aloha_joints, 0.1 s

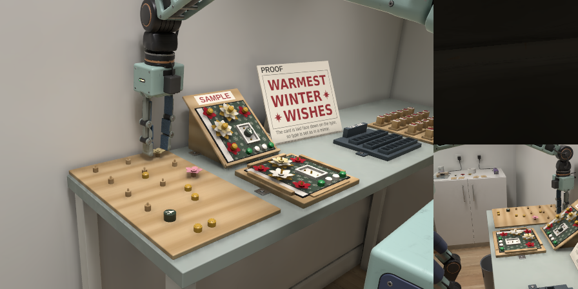R joints 10 72 1 40 0 64 -16, 725 -116 42, 6 0 -100, 11 -99 0, 42. Torso joints 372. Base. Camera 1 422 363, 66 -67 -34, -70 -71 4
[0.177, 1.260, 0.016, 0.704, -0.001, 1.123, -0.279, 0.30, 0.372, 0.000, 0.000, 0.000]

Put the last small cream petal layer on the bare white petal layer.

[0.177, 1.261, 0.016, 0.703, -0.001, 1.124, -0.279, 0.20, 0.372, 0.000, 0.000, 0.000]
